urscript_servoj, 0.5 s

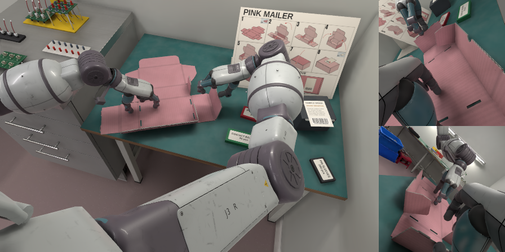R joints 56 36 -34 52 105 -95 -110, 724 -320 74, 8 38 -92, -29 89 34, 30, tips 24 25 136, 23 96 140, 9 54 93. L joints 51 25 -61 94 46 -58 -9, 645 -71 23, 9 4 -99, -45 89 0, 50, tips 20 -9 153, 21 -105 155, 9 -54 91. Torso joints 549. Base. Camera 103 -372 740, 56 12 -82, 21 -98 0
servoj([0.9829, 0.6199, -0.5877, 0.9041, 1.8257, -1.6501, -1.9175]) # right
rq_move(191) # right
set_thumb([0.024, 0.025, 0.136]) # right
set_index([0.023, 0.096, 0.140]) # right
set_middle([0.009, 0.054, 0.093]) # right
servoj([0.8964, 0.4304, -1.0586, 1.6478, 0.8006, -1.0049, -0.1610]) # left
rq_move(148) # left
set_thumb([0.020, -0.009, 0.153]) # left
set_index([0.021, -0.105, 0.155]) # left
set_middle([0.009, -0.054, 0.091]) # left
set_torso([0.549])
set_base([0.000, 0.000, 0.0000])

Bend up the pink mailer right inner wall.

servoj([1.0016, 0.5598, -0.5932, 0.7768, 1.8028, -1.6500, -1.9993]) # right
rq_move(189) # right
set_thumb([0.024, 0.023, 0.137]) # right
set_index([0.024, 0.095, 0.139]) # right
set_middle([0.009, 0.054, 0.092]) # right
servoj([0.8928, 0.4302, -1.0599, 1.6404, 0.7973, -0.9970, -0.1642]) # left
rq_move(144) # left
set_thumb([0.022, -0.009, 0.154]) # left
set_index([0.022, -0.107, 0.155]) # left
set_torso([0.548])
set_base([0.000, 0.000, -0.0004])
